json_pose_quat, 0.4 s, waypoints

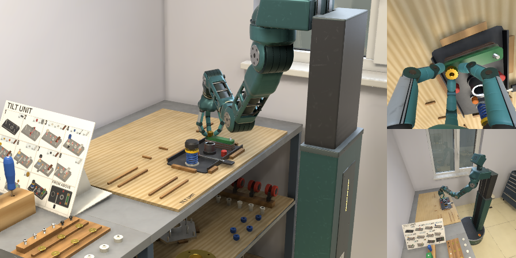R 487 -361 853, -1 -1 -100, -63 78 0, 30, tips 0 -23 152, 20 12 152, -20 12 152. Base. Camera -611 1579 1629, 49 -81 -33, -86 -52 0
{"arm": {"position": [0.487, -0.361, 0.853], "rotation": [0.004, 0.334, -0.942, 0.003], "gripper": 0.030, "thumb": [0.000, -0.023, 0.152], "index": [0.020, 0.012, 0.152], "middle": [-0.020, 0.012, 0.152]}, "base": [0.000, 0.000, 0.000]}

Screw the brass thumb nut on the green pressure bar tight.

{"arm": {"position": [0.485, -0.360, 0.851], "rotation": [0.004, 0.332, -0.943, 0.002], "index": [0.019, 0.011, 0.152]}}
